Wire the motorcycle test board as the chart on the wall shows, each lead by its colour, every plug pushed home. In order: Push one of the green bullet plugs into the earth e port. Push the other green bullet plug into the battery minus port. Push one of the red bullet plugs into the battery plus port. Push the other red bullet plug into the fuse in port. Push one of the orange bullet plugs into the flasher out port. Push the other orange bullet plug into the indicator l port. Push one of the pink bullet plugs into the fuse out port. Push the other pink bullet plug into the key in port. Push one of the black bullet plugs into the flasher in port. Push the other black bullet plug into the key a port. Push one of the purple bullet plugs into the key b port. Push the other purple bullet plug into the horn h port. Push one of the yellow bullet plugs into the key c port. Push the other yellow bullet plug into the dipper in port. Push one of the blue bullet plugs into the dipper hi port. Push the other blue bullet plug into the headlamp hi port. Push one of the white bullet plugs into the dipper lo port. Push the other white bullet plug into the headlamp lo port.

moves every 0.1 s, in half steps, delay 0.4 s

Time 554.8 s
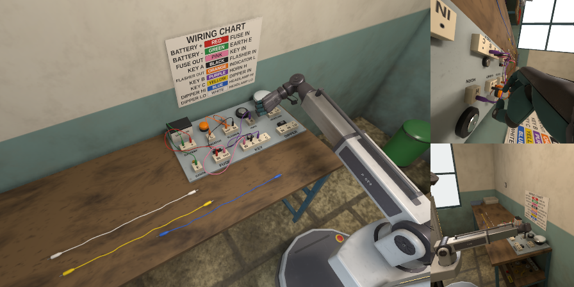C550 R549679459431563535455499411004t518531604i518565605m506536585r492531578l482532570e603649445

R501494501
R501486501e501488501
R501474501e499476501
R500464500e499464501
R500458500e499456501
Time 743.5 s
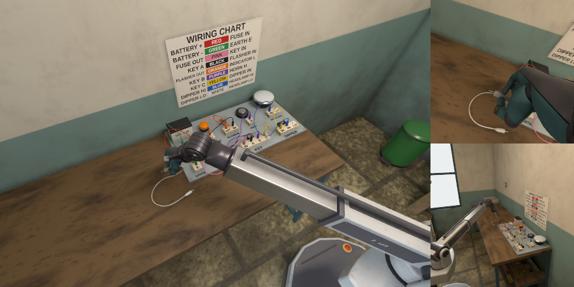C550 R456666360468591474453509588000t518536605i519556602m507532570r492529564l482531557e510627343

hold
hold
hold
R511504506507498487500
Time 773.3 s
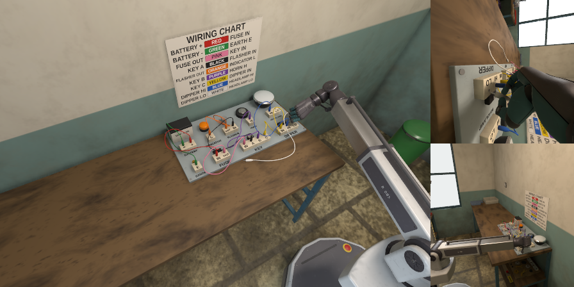C550 R592693458439573532447494415000t515537605i520556603m507532570r492529564l483531556e639659442

hold
R500498500497500500500i500496498m500500501
R500498500496500501500t501502498m500500503r499500500l500500502
Ri501497498m500500504r499500501l500500504
R503502500m500501504r499500502
R503504500t501501498m500501504r500501502l501500504
R503504500i500497499m500501503r500501502l501500504
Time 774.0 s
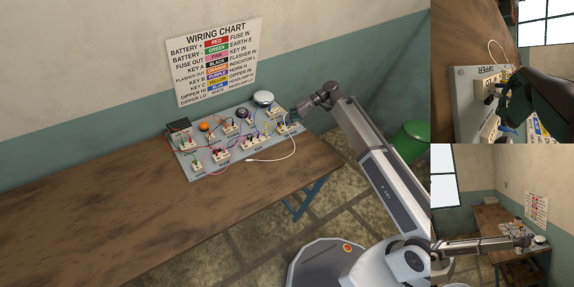C550 R592693457439573531447493415000t516537605i519556603m507532570r492529564l483531556e639659443

hold
Rt501502498i500496498r500500499
R500504500t501503498m500500499l501500500
Ri501495497m500500498r500500496l501500499
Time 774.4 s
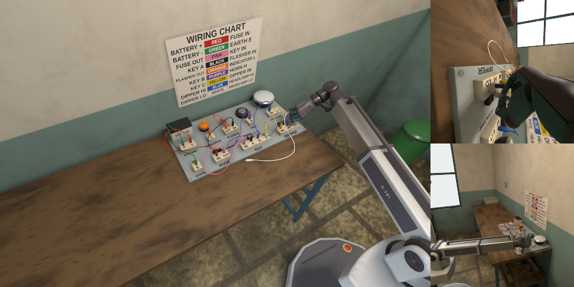C550 R593693457439573531447492415000t516537604i520556603m507533575r492529568l483531560e639659443

Ri501494497m500499497l501500498
Ri501495497m500499497r500500496
Rt500501499i500497499m500500499
Rm500500502r499500500l500500503
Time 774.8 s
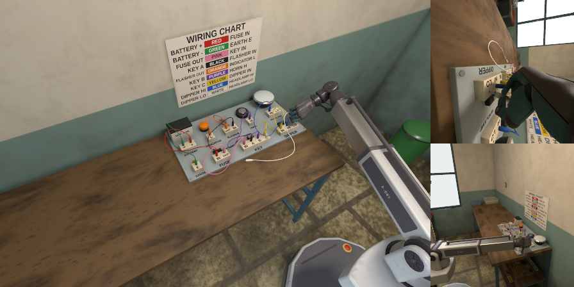C550 R593693457439573531447492415000t516537604i519557603m507533576r492530569l483531561e639660443

R501500501m500501504r499500502l500500504
hold
R504500501m500501503r500500501l501500503
hold
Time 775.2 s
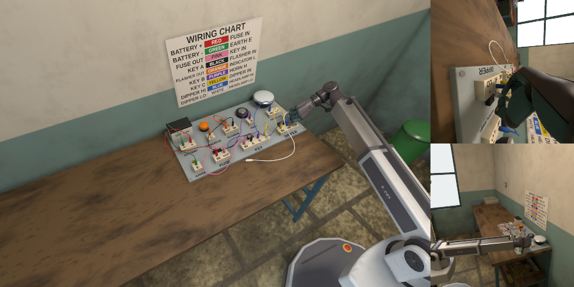C550 R593694457439573531447492415000t517537604i519556603m507533573r492530566l483531559e639660443

hold
R501502501
R501504501
hold
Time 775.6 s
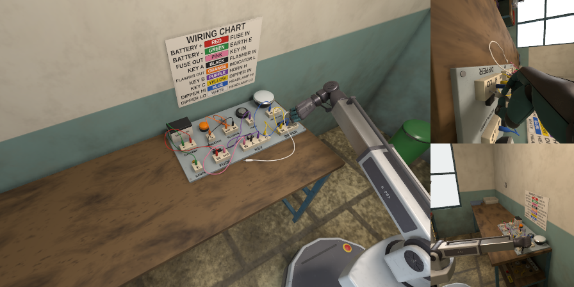C550 R593694457439573531447492415000t517537604i519556603m507533577r492530569l483531562e640660443

hold
hold
hold
R503500497518500507500
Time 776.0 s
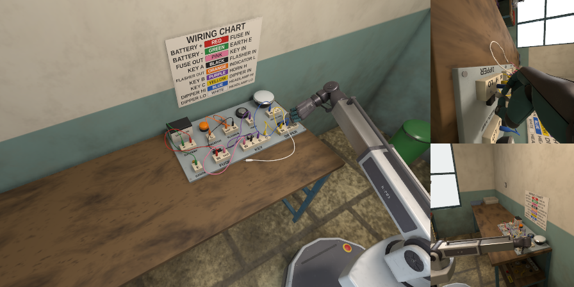C550 R593694457439573531447492415000t517537605i519556603m507534577r492530570l483531562e640660443

R506500492535500515500
R508500491534502525500
R508500494526500531500
R508500497518500530500
R508502497514500525500i501497498
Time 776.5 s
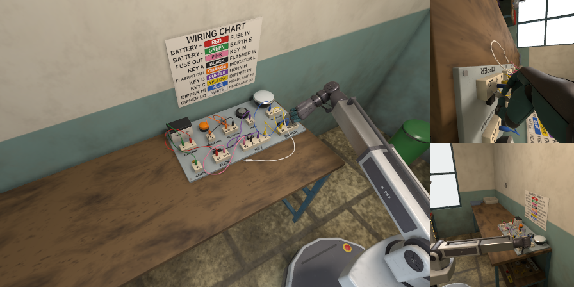C550 R593694457439572532447493415000t517537605i519556603m507534577r492530570l483531562e641660441

R506502497507500516500
hold
hold
hold
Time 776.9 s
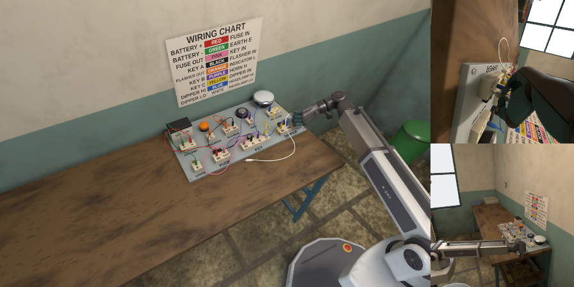C550 R595693456426548547447502415000t517537605i519556603m507534578r492530570l483531562e648667432

hold
hold
R499502501
hold
